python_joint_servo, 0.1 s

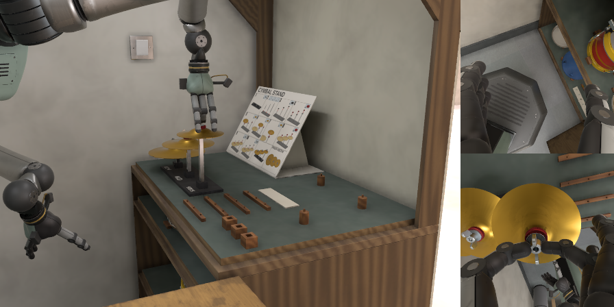R joints 117 53 -125 100 -75 13 -88, 525 -358 1028, -1 0 -100, -74 -68 1, 10, tips 0 -16 128, 23 77 145, 0 11 129, -23 78 145. L joints 15 -4 -94 82 -71 -107 -83, 207 -81 712, 53 15 -83, 37 -93 6, 126, tips 0 76 145, 23 -74 147, 0 -74 147, -23 -74 147. Torso joints 803. Base. Camera -594 -1017 1254, 87 44 -24, 45 -89 -1
right.servo_j([2.036, 0.917, -2.183, 1.745, -1.301, 0.232, -1.542])
right.gripper.move(0.010)
right.move_thumb(0.000, -0.016, 0.128)
right.move_index(0.023, 0.077, 0.145)
right.move_middle(0.000, 0.011, 0.129)
right.move_ring(-0.023, 0.078, 0.145)
left.servo_j([0.268, -0.067, -1.646, 1.424, -1.234, -1.872, -1.447])
left.gripper.move(0.126)
left.move_thumb(0.000, 0.076, 0.145)
left.move_index(0.023, -0.074, 0.147)
left.move_middle(0.000, -0.074, 0.147)
left.move_ring(-0.023, -0.074, 0.147)
torso.move(0.803)
base.move(0.000, 0.000, 0.000)

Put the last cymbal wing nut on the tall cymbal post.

right.servo_j([2.012, 0.926, -2.156, 1.742, -1.312, 0.222, -1.138])
right.gripper.move(0.000)
right.move_thumb(0.000, -0.009, 0.124)
right.move_index(0.023, 0.078, 0.145)
right.move_middle(0.000, -0.001, 0.123)
